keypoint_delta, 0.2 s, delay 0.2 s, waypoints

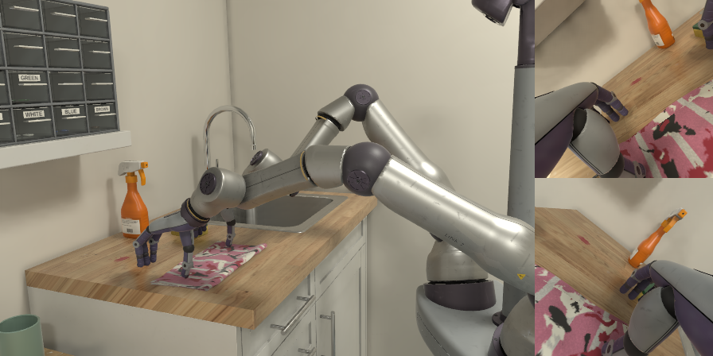R -160 381 1259, -18 98 8, -89 -20 41, 80, tips 16 2 137, 27 99 138, 6 99 138, -16 99 134. L -239 379 1049, -19 98 9, 89 21 -41, 79, tips 16 -4 137, 27 -99 138, 6 -99 138, -16 -99 134. Camera 411, -1 18 98, 100 4 0

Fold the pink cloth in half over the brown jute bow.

R509472496496498501504500497t500501500i500500500m500500500r500500500 L508473497505501498496500501t500500500i500500500m500500500r500500500
